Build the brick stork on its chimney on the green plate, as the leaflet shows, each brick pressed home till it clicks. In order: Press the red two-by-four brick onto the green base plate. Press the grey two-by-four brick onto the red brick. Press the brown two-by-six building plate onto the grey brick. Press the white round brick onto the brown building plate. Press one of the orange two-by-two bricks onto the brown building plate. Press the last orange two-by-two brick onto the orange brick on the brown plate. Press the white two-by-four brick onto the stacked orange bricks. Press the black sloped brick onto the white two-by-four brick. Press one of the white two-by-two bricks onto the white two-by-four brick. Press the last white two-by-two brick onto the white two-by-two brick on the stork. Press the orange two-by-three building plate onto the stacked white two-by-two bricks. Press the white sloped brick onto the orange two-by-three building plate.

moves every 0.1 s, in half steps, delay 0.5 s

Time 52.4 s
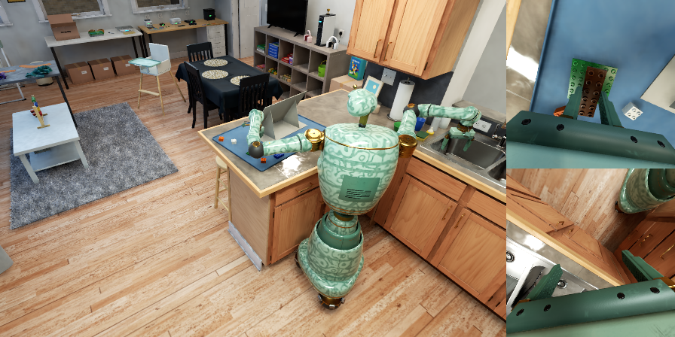C537 R787728606500600500401500512110e735692652 L505757656500600499559501581031e505716586

hold
L498524499
L498514499
L498502499
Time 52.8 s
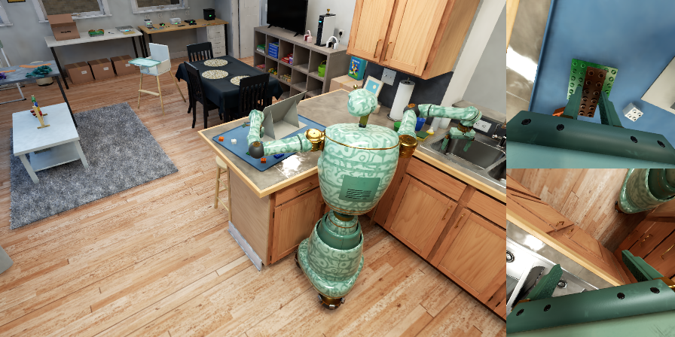C537 R787728605500600500401500512110e736692652 L505758656500600500559500581031e505716585

L498500499
hold
hold
hold
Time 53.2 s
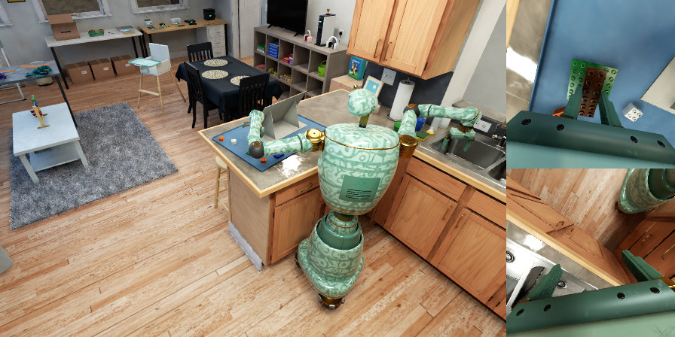C537 R787728606500600500401500512110e736692652 L505758656500600500559500581031e506716585

L500500500500500500512
hold
hold
hold
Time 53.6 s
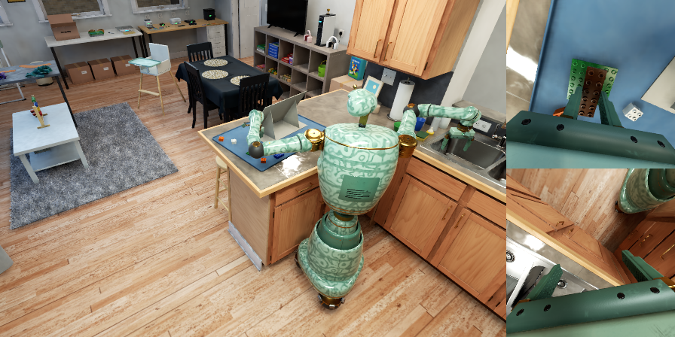C537 R787728606500600500401500512110e736691652 L505758656500600500559500580031e506716585

L501496498
L501482498
L503464500
L518450506
L539448515499498502500
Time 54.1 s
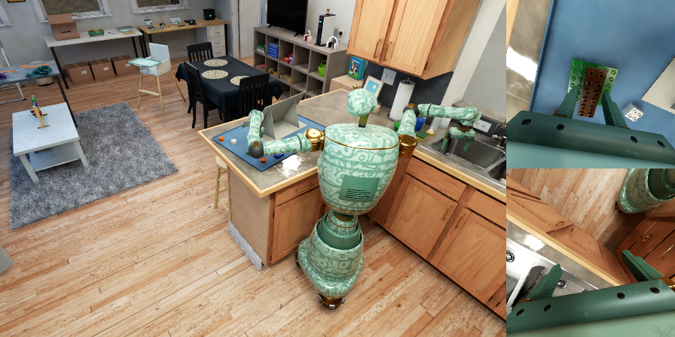C537 R787728606500600500401500512110e736691652 L505758656500600500559500580043e505716585

L571462526
L598482537500498500500
L611500542
L616512543500498497500
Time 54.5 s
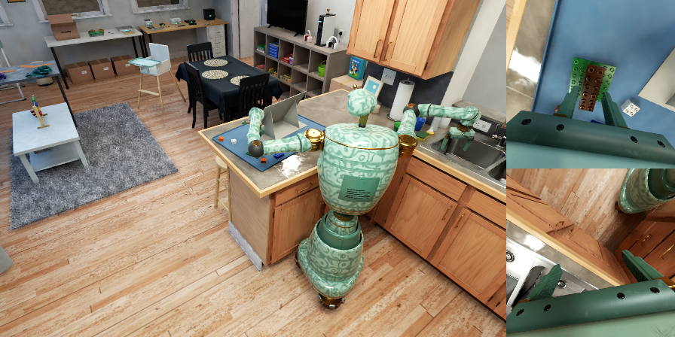C537 R787728606500600500401500512110e736691652 L508750656500600500559500581043e505714586

L616516543500496497500
L618518542501496498500
L620518544
L619518545501498498500
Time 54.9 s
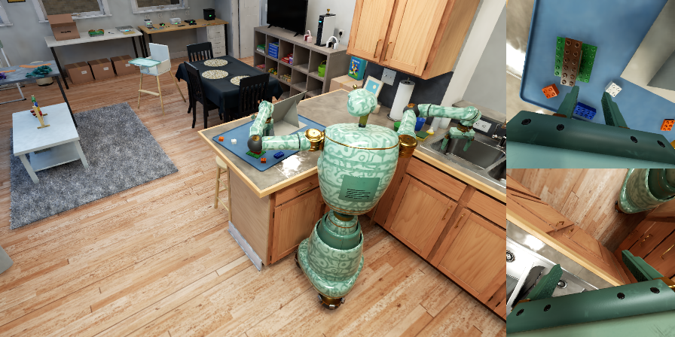C537 R787728606500600500401500512110e736692652 L525747663499600500558501581043e504711598

L617518544501496498500e537474606
L617518544e552478610
L617518544501496498500e562482607
L618520542
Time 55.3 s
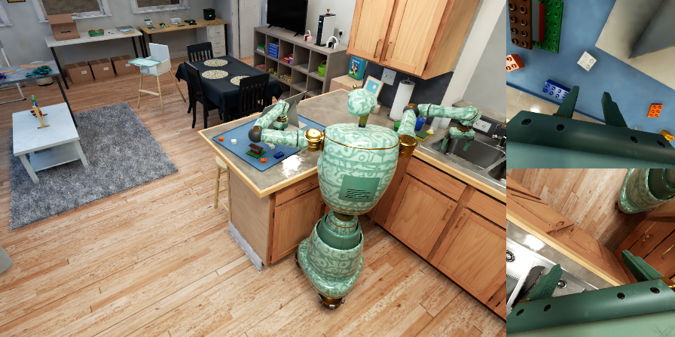C537 R787728606500600500401500512110e735692652 L550750673499600499556501583043e506707618

L611516542
L599516535500498497500
L575512527
L551508519
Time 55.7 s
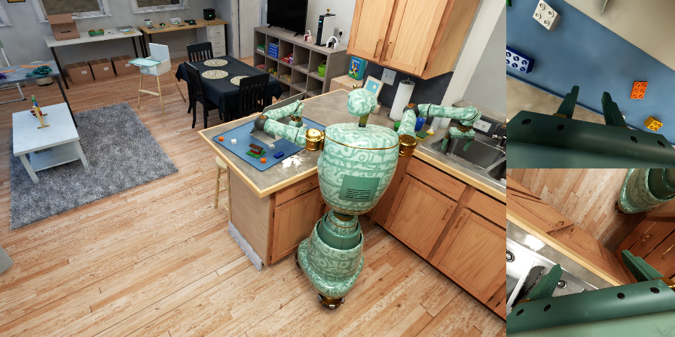C537 R787728606500600500401500512110e735692652 L575754683499600499554501584043e517702642

L526504509
L508500503
hold
hold
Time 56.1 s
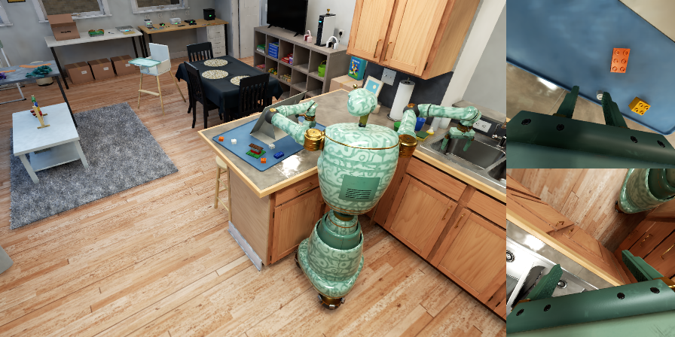C537 R787728606500600500401500512110e735692652 L597758691499600499553501585043e532702658

hold
hold
hold
L500508500503500500484
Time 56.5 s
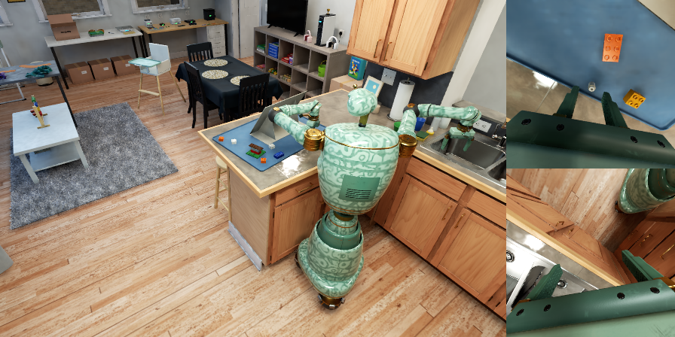C537 R787728606500600500401500512110e735691652 L599758692500600499553501585043e535702661

L503518500
L503530500
L503538500
L502538501
L500534500
L500526500
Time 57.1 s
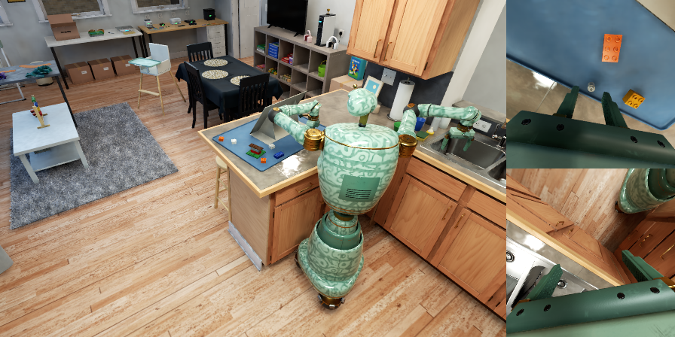C537 R787728606500600500401500512110e736691652 L599759692500600500553500585026e535704660

L501518498
L500508500
hold
hold
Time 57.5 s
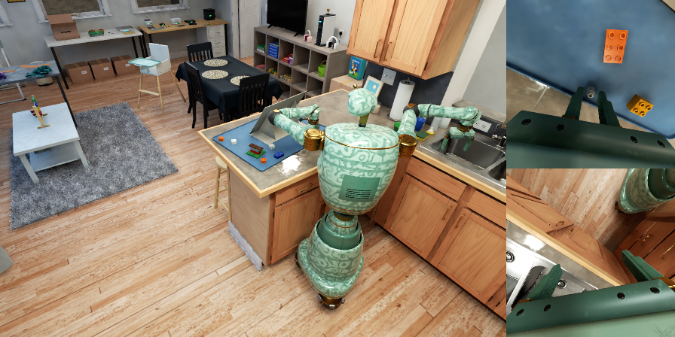C537 R787728606500600500401500512110e735691652 L600767692500600500553500585027e535708661

hold
L500496500
L500486500
L500484500
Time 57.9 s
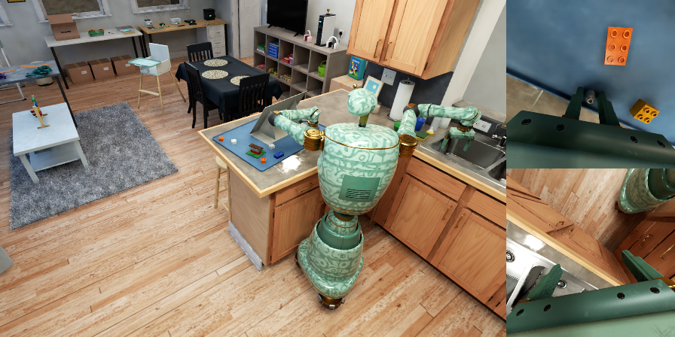C537 R787728606500600500401500512110e735691652 L600769692500600500553500585027e535708661

L500490497
hold
hold
L500500500500500500473
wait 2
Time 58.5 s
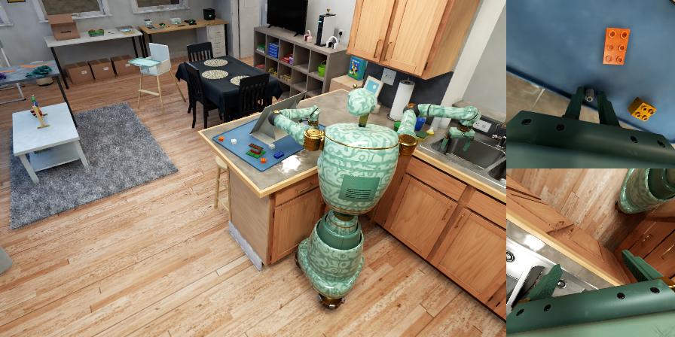C537 R787728606500600500401500512110e736691652 L600767692500600501553500585027e535707661

hold
L498496499
L498480499
L497464498
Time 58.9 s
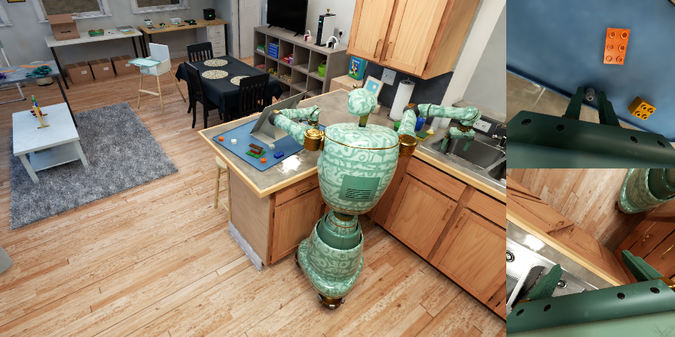C537 R787728606500600500401500512110e735691652 L600767692500600501553500585014e535707661

L482450494
L460442487
L428452475
L401468468500502500500
L387480464
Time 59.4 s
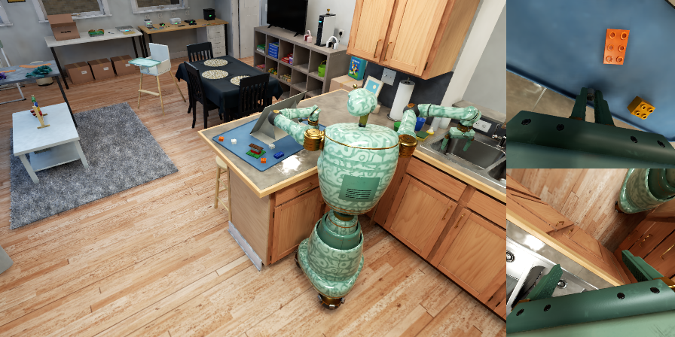C537 R787728606500600500401500512110e735691652 L600765692500600501553500585014e535706661

L383486462499502502500
L383488462499504502500
L384488464
L381490465499502502500
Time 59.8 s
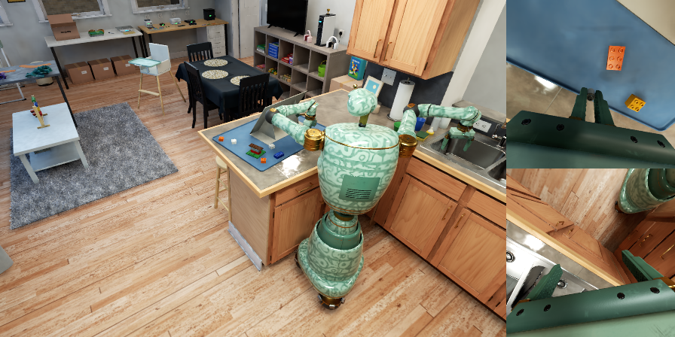C537 R787728606500600500401500512110e736691652 L588754688500600501553499585014e523702650

L381490465499502502500
L383488466499502502500
L383488466500504503500
L381488468e490522427
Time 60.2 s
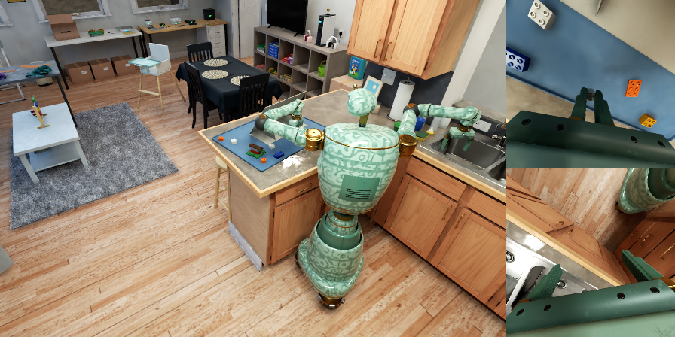C537 R787728606500600500401500512110e736691652 L561751680501600501555499583014e510704628

L380488469499502502500e494520438
L381490472499502502500e496514452
L382492473e502506461
L394500477499502502500
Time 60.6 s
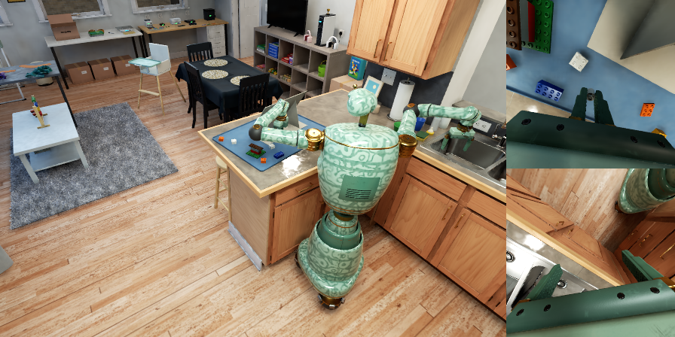C537 R787728606500600500401500512110e736691652 L539749673501600501557499582014e504708608

L413510482
L446522489
L474528495
L493520500500500503500
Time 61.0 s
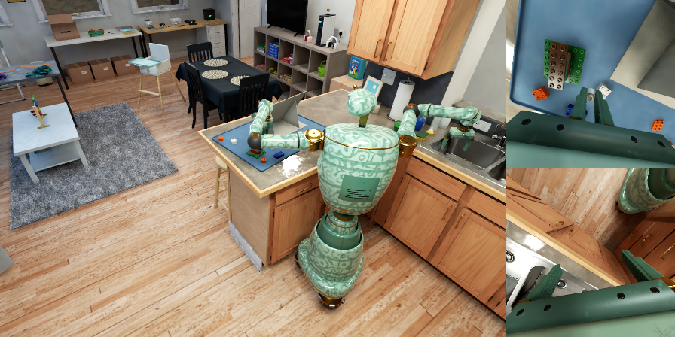C537 R787728606500600500401500512110e736691652 L514747666501600500558499581014e504712597

hold
hold
hold
hold
